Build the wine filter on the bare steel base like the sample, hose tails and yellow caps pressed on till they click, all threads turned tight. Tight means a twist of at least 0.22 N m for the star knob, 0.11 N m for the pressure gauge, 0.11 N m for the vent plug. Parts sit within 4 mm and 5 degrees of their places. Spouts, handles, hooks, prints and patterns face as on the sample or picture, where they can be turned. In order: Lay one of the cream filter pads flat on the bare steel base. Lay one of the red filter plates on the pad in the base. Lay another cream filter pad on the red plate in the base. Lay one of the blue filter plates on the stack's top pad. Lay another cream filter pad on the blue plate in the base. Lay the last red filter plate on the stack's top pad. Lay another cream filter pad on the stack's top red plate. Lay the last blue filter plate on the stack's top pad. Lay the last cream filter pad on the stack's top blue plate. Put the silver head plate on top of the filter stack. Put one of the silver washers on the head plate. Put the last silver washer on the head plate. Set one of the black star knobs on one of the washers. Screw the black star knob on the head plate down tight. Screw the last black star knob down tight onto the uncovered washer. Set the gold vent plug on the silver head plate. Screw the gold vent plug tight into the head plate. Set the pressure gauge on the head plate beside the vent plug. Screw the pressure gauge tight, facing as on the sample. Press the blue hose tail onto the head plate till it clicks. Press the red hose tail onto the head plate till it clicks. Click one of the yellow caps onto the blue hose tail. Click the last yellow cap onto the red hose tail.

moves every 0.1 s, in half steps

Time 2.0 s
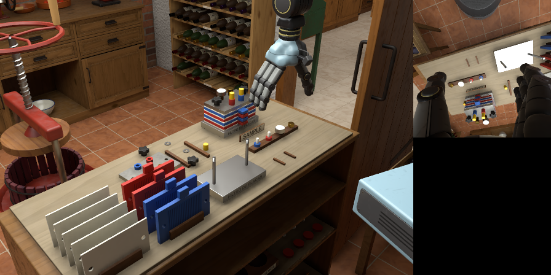C531 R556633531499600501408500460152t500408676i530590678m500590678r470590678e611487464

hold
Ri500503499r500503499
Ri500513494r500513494
Ri500520490r500520490
Ri500528483r500528483
Ri500522485r500522485
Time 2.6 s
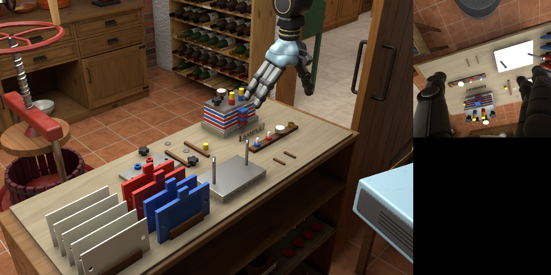C531 R556632531499600501408500460152t500407676i530615665m500590678r470615665e611487464

Ri500512491r500512491
Ri500506494r500506494
hold
hold
Rt500504500m500497500
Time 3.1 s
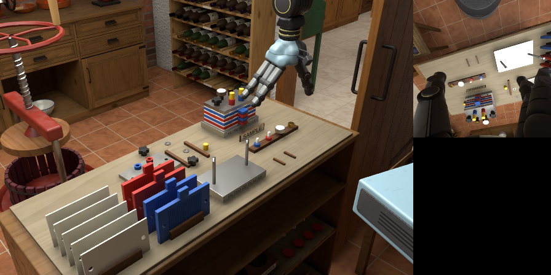C531 R556632531499600501408500460152t500407676i530619662m500590678r470619662e611487464

R500500500500502500500t500507500m500493500
Rt500510500m500490500
Rt500511500m500490500
Rt500510499m500490499
Rt500508499m500490499
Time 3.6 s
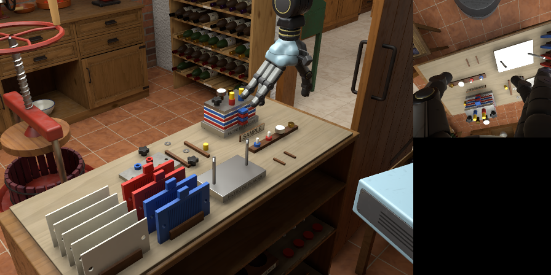C531 R556632531499600501408500461132t500421676i530619662m500576679r470619662e610488464

Rt500506499m500489499
Rt500506500m500489500
Rt500507500m500489500
Rt500508500m500489500
Rt500508500m500489500
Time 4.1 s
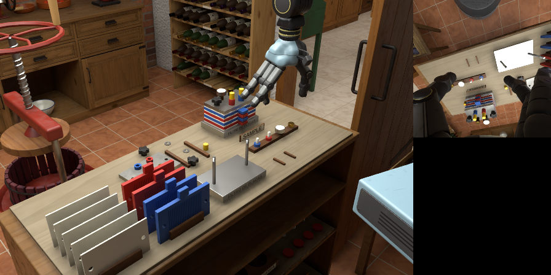C531 R556632531499600501408500461103t500431676i530619662m500558678r470619662e610488464

Rt500509500m500489500 B500500495
Rt500509500m500488500 B501500487
Rt500509500m500488500 B502500476
R502500502t500509500m500488500 B502500467
R504500502t500509500m500488500 B502500458
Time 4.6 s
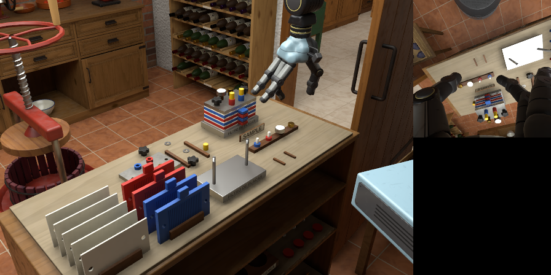C531 R567633538500600501405500469075t500443676i530619662m500541678r470619662e615487466

Rt500509500m500488500 B503500451
Rt500509500m500488500 B504500444
Rt500510500m500489500 B504500438
R502500500t500511500m500489500 B504500432
Rt500512500m500489500 B505500428
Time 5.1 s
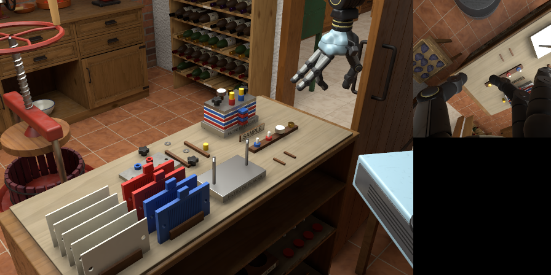C531 R603632553500600501400500491044t500457676i530619662m500524678r470619662e632488471

Rt500512500m500495500 B505500425
Rt500512500m500496500 B505500424
Rt500512500m500498500 B505500424
Rt500513500 B505500425
Rt500502500 B504500428
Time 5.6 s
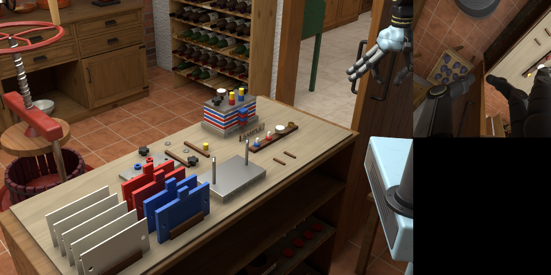C531 R651633560500600501402500520022t500473676i530619662m500518678r470619662e655488473

Rt500509496i500504497m500484494r500504497 B504500431
Rt500502499i500506495m500499500r500506495 B504500436
Rt500505500m500502501 B504500442
Rt500502502m500508503 B504500449
Ri500501499r500501499 B503500456
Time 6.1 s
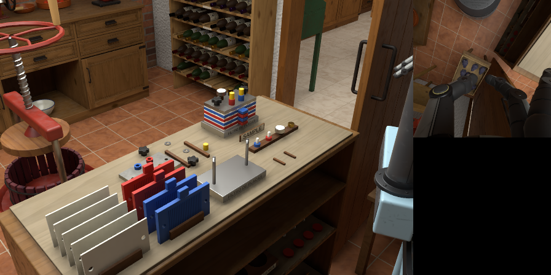C531 R688633555500600501409499541016t500478676i530625657m500517678r470625657e674488469

Rt500506498i500499501m500490496r500499501 B502500464
R498498500t500502500i500500499m500501500r500500499 B502500474
Ri500501499r500501499 B502500484
R496500502t500499501i500502498r500502498 B500500493
Ri500504496r500504496 B495500499
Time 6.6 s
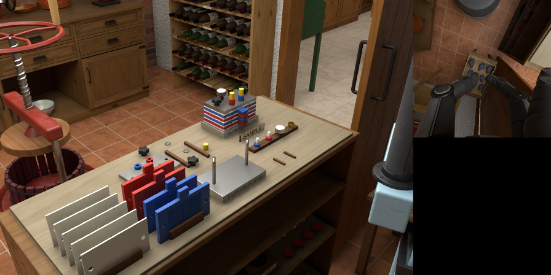C531 R699633552500600501412499547014t500480676i530622659m500517678r470622659e681487467

B485500501
B474500502
Rr500503498 B463500503
B454500504
B446500504
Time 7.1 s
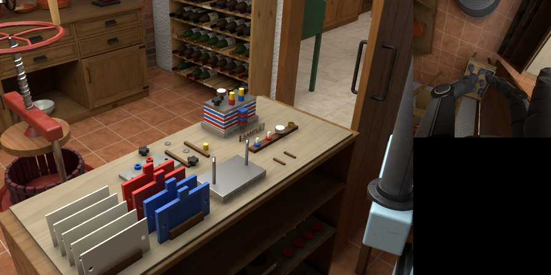C531 R691633538500600501412500547015t500480676i530622660m500518678r470623658e673488453

B440499504
B436499504
B434500502
B435500501
B437500502
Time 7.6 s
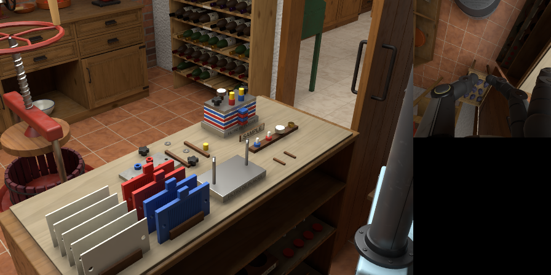C531 R672632505500600501411500546015t500480676i530622660m500518678r470625657e656487423

B442500502
B449500502
B457500502
B466500502
B477500501
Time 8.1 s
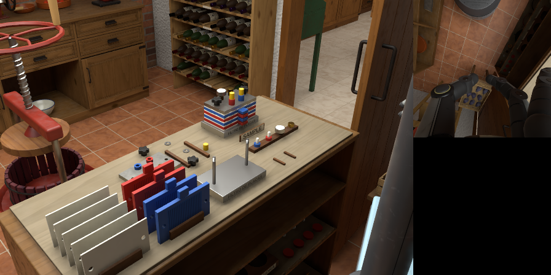C531 R660632484500600501411500545015t500480676i530622660m500518678r470625657e644487400

B489500501
B498500502
B502500508
B502500516
B502500524
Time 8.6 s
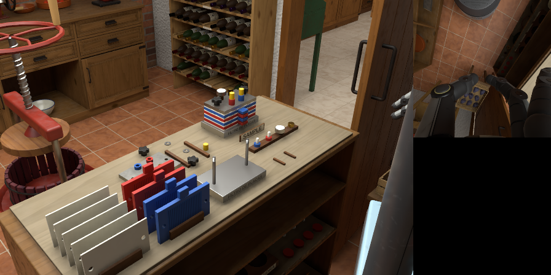C531 R654632485500600501409500542015t500480676i530622660m500518678r470625657e641487399

R498500500 B503500531
R498500502 B504500539
B505500546
B505500552
R498500500 B505500557
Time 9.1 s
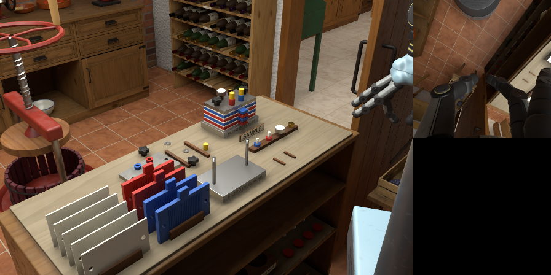C531 R630632493500600501404500529015t500480676i530622660m500518678r470625657e630487406

B506500562
B506500567
B506500571
B507500574
B507500577
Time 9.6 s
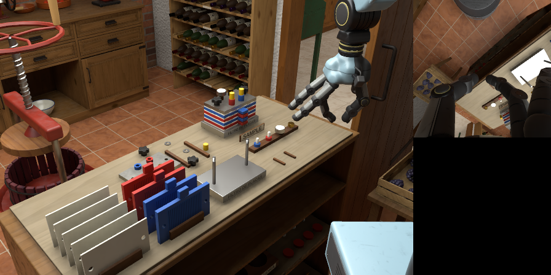C531 R588632497500600501400500503015t500480676i530622660m500518678r470625657e610488413

B507500578
R498500498 B507500578
B508500578
B507500578
B507500576
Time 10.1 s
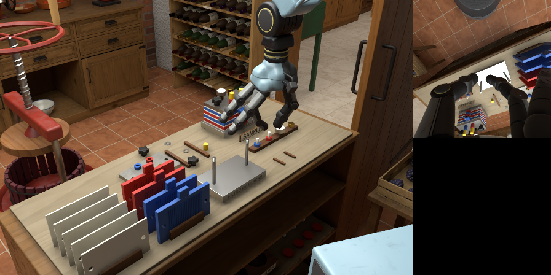C531 R540633488500600501403500474015t500480676i530622660m500518678r470625657e586488414

B507500573
B507500570
B506500566
R502498500 B506500561
R502498500 B505500556
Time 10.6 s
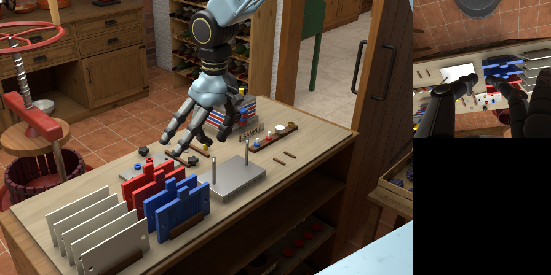C531 R499632467499600501414500448015t500480676i530622660m500518678r470625657e565488409

B505500550
B504500543
B503500536
R502500502 B503500529
B503500521
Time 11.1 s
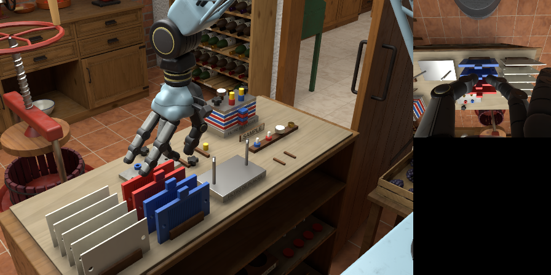C531 R481632453499600501423500437015t500480676i530622660m500518678r470625657e553488404

B501500513
R502500502 B500500506
R504498500
hold
hold
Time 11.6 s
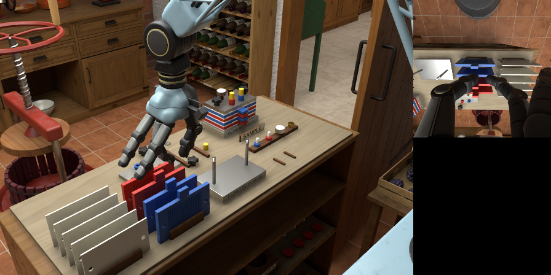C531 R479633451499600500424500435015t500480676i530622660m500518678r470625657e552487403

hold
hold
R500490500e500490500
R500474500e500474500
R500460500e500462500
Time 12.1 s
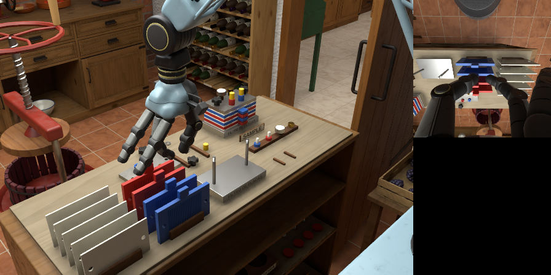C531 R479628451499600500424500435015t500480676i530622660m500518678r470625657e552485403

R502458500e500458500
R500464500e498462502
R500478500e498476502
hold
hold
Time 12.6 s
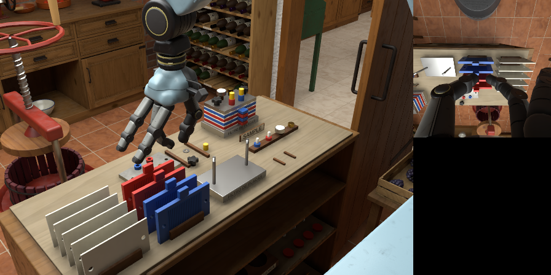C531 R479622451499600500424500435015t500480676i530622660m500518678r470625657e552477403

hold
hold
hold
R492504501500506500500
R484510505500512500500
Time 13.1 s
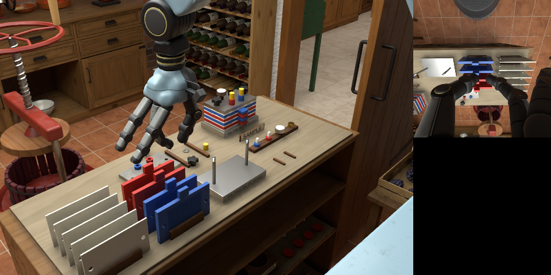C531 R478623451499600500422500438015t500480676i530622660m500518678r470625657e551478403

R472518506500520498500
R461524510500528498500
R455526511502534498500
R455528511502534500500
R453528509502534500500
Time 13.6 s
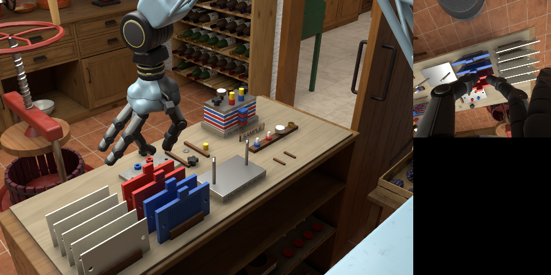C531 R467630454501600501407501462015t500480676i530622660m500518678r470625657e540484406

R453528511500536500500
R453528511500534500500
R455528513502534498500
R453528509502534498500
R453530509502534500500
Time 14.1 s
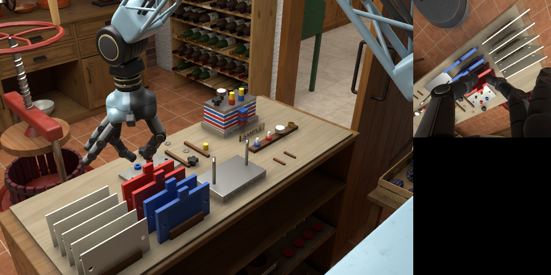C531 R454637457503600500400503495015t500480676i530622660m500518678r470625657e527493408

R455528511502534500500
R455528511500536500500
R453528511500534500500
R453528511500534500500
R453528511500534500500
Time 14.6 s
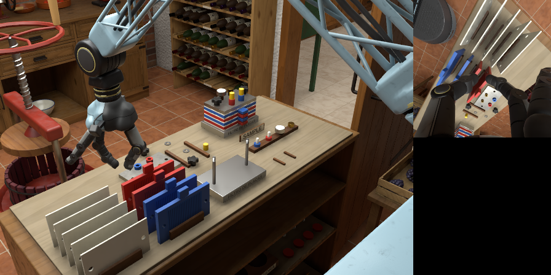C531 R441645461503600499404504528015t500480676i530622660m500518678r470625657e515505409

R455528511500534500500
R455528513502534498500
R453528511502534498500
R453528511500534500500
R455528511500534500500
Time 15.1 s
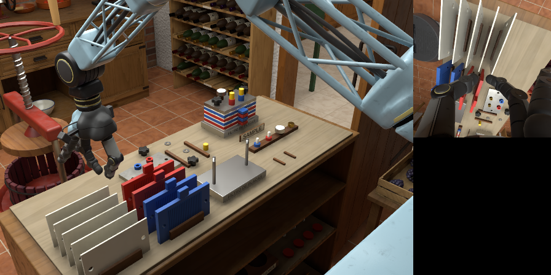C531 R428653464504600497418505558015t500480676i530622660m500518678r470625657e504518409

R457528513500534500500
R459524509500530500500
R470518506502522502500
R482512505502514502500
hold
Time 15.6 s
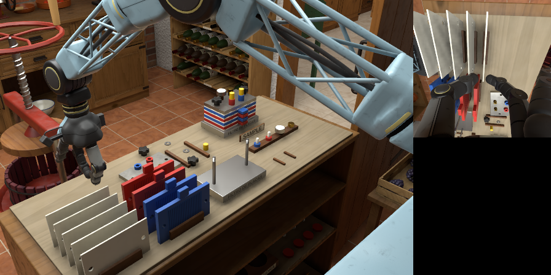C531 R420658466504600496432505574015t500480676i530622660m500518678r470625657e497529410

R498502502500502500500
hold
hold
hold
hold
R496514496
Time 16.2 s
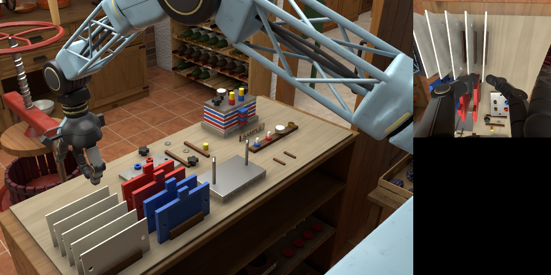C531 R420658466504600496433505574015t500480676i530622660m500518678r470625657e496529410

R490530493500498502500
R487544491
R489550491
R492548494
R498540496
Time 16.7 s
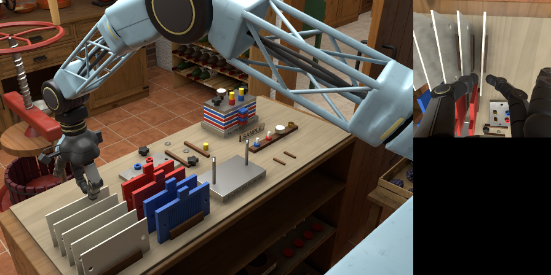C531 R417670464503600496432505574015t500480676i530622660m500518678r470625657e493537411

R500530500
R502520500
R500510500
R500502500
hold
hold
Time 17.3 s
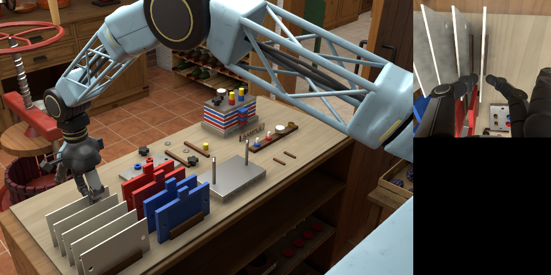C531 R417674464503600496432505574015t500480676i530622660m500518678r470625657e492540411

hold
hold
hold
R500498498
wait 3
Rt500502500i500503497m500499500
Rt500505500m500496500
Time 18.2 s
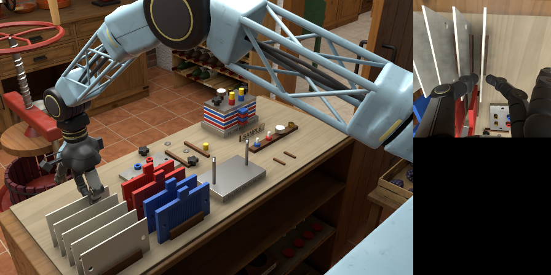C531 R417674464503600496432505574015t500480676i530622660m500518678r470625657e492539411

Rt500505500
Rt500505500m500496500
R500500500500502500500t500505500m500496500
Rt500505500m500496500
Rt500505500m500496500
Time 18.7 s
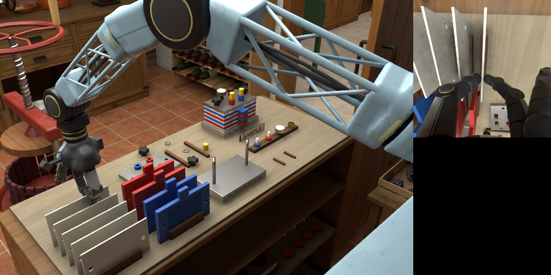C531 R417674464503600496433505574002t500487676i530621660m500512678r470625657e492540411

R500496500t500501500m500499500
R500484500t500508496i500502498m500486494r500497503
R500468500500498500500t500516491i500498501m500474486r500493506
R502452500t500522488i500494504m500466480r500493506
R502438500500498502500i500493505r500492506
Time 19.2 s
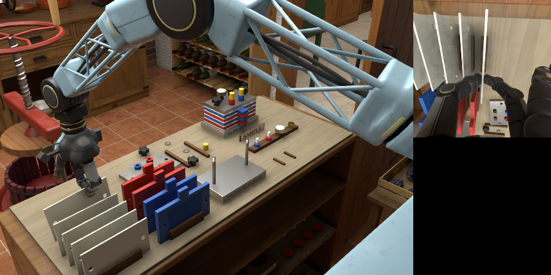C531 R417666464502600497432504573000t500490675i530613667m500510677r470619662e494535410

R502416500506500506500t500521489i500495503r500492506
R502398498511500509500i500499501r500492506
R502388496513500513500i500501499m500467481r500492505
R502390498515500515500r500492505
R504390500517502515500i500501499r500492505
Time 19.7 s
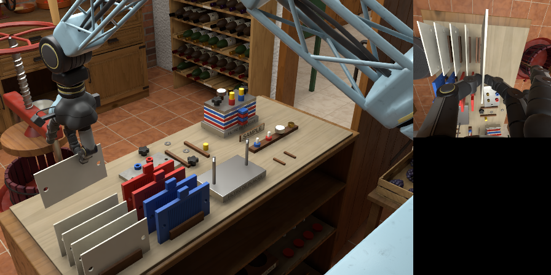C531 R417638464491599508433488573000t500490675i530608670m500510677r470607670e503513402

R504390498517502513500i500497502r500492505
R516392503517504515500i500495503r500492504
R535402512519504517500
R563424524521504517500
R584448531521504517500i500498501r500496501
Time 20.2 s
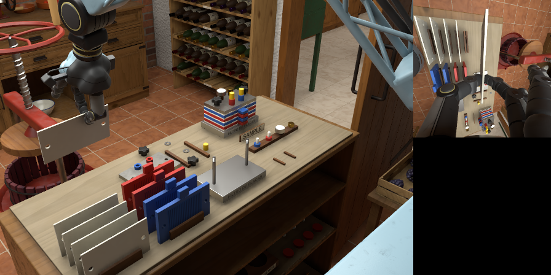C531 R425614467478594525439467572000t500490675i530603673m500510677r470598675e518490389

R598474538519504515500
R602492540517504515500i500498501
R604500541517504515500
R604500541517504513500
R604498541517504513500i500498501
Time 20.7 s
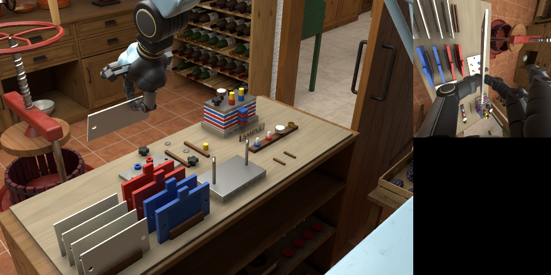C531 R455611479465583543448444565000t500490675i530601674m500510677r470594676e536477386

R602498540517502513500
R604498543517502513500
R605500545517502513500
R605500545517500513500e556488530
R604500543517500513500e550492529
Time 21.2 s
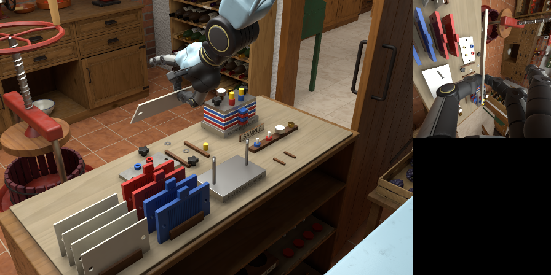C531 R484610490456569557457428555000t500490675i530600675m500510677r470594676e553472391

R602500540517500513500e548496533
R604500543517498515500e544500537
R603500545517498515500
R604502543517496515500
R604506543517496515500
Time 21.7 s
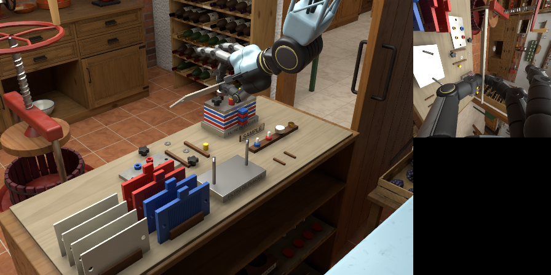C531 R512609502446552566467415540000t500490675i530600675m500510677r470594676e565472401

R600516540517496515500
R578536535517496515500
R558554526517496515500
R543566519517496515500
R525572510515498515500e515586617
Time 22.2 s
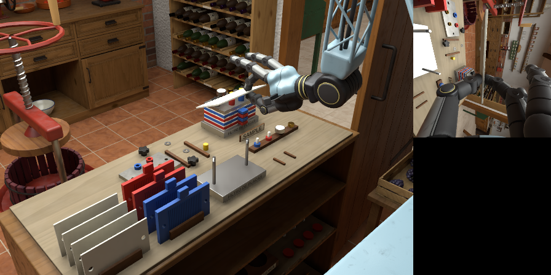C531 R529621509438534570477406525000t500490675i530600675m500510677r470594676e568485425

R510576505513498513500e531590614
R506578502513498511500e522596604
R502578500511498511500
R498576500511498511500
R500576500511498511500
